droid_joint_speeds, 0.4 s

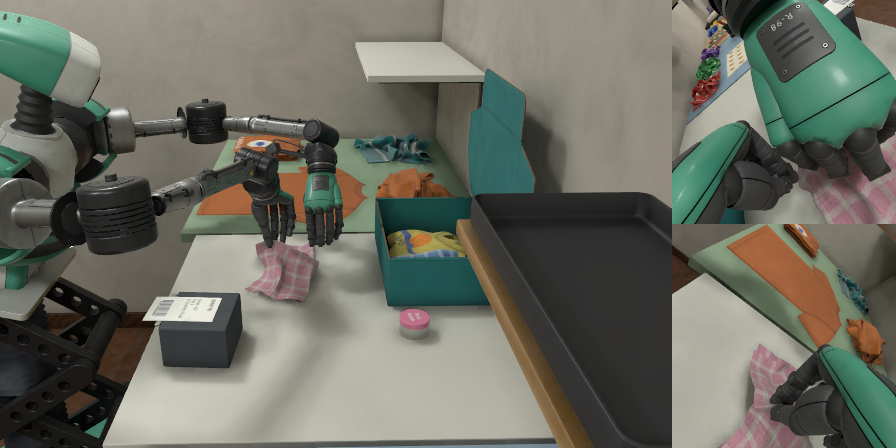R joints 116 34 -100 100 109 -49 -24, 514 31 876, 6 0 -100, 12 99 1, 0, tips 14 39 126, 21 50 126, 6 52 126, -12 47 122, -27 49 109. L joints 105 25 -86 67 118 -70 -55, 608 21 876, 0 -1 -100, 2 100 -1, 0, tips 13 -47 123, 21 -49 125, 4 -51 125, -13 -51 122, -28 -53 109. Torso joints 145. Base. Camera 597 -1155 1418, 4 92 -40, 100 -5 0

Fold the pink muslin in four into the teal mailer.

[0.01, 0.00, 0.02, 0.00, 0.01, -0.03, 0.00, 1.00, 0.000, 0.000, 0.000, 0.000, 0.000, 0.000, 0.000, 0.000, 0.000, 0.000, 0.000, 0.000, 0.000, 0.000, 0.000, 0.02, 0.00, 0.02, -0.01, 0.00, -0.03, 0.01, 1.00, -0.003, 0.021, 0.003, 0.004, -0.011, 0.006, -0.003, -0.010, 0.004, 0.000, 0.000, 0.000, 0.000, 0.000, 0.000, 0.000, 0.000, 0.000, 0.000]
